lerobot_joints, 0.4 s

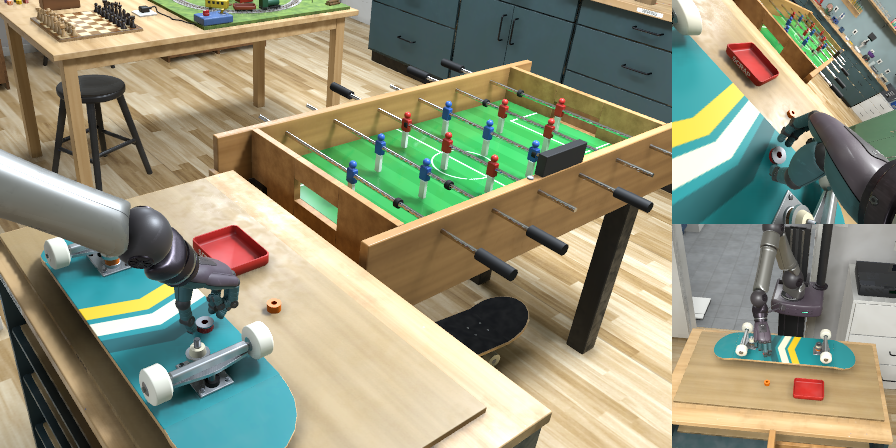R joints 43 24 33 108 20 22 -52, 546 -60 76, 0 0 -100, 95 32 0, 37, tips 15 20 125, 24 73 125, 6 73 125, -10 40 66, -21 39 59. Torso joints 579. Camera 196 -854 774, 51 69 -52, 82 -57 6
{"j1.pos": 43.5, "j2.pos": 23.8, "j3.pos": 33.2, "j4.pos": 107.6, "j5.pos": 20.3, "j6.pos": 22.2, "j7.pos": -51.8, "grip.pos": 39, "thumb_x.pos": 15.1, "thumb_y.pos": 20.5, "thumb_z.pos": 124.7, "index_x.pos": 23.5, "index_y.pos": 72.6, "index_z.pos": 125.4, "middle_x.pos": 6.0, "middle_y.pos": 72.9, "middle_z.pos": 125.2, "ring_x.pos": -10.0, "ring_y.pos": 40.5, "ring_z.pos": 65.7, "little_x.pos": -21.2, "little_y.pos": 39.1, "little_z.pos": 59.5, "t1.pos": 578.6}

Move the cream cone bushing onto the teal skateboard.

{"j1.pos": 55.6, "j2.pos": 17.4, "j3.pos": 38.2, "j4.pos": 107.4, "j5.pos": 27.7, "j6.pos": 30.7, "j7.pos": -61.0, "grip.pos": 39, "thumb_x.pos": 15.3, "thumb_y.pos": 20.6, "thumb_z.pos": 124.7, "index_x.pos": 23.6, "index_y.pos": 72.5, "index_z.pos": 125.4, "middle_x.pos": 5.9, "middle_y.pos": 73.0, "middle_z.pos": 125.1, "ring_x.pos": -10.1, "ring_y.pos": 40.5, "ring_z.pos": 65.8, "little_x.pos": -21.6, "little_y.pos": 39.2, "little_z.pos": 59.0, "t1.pos": 578.6}
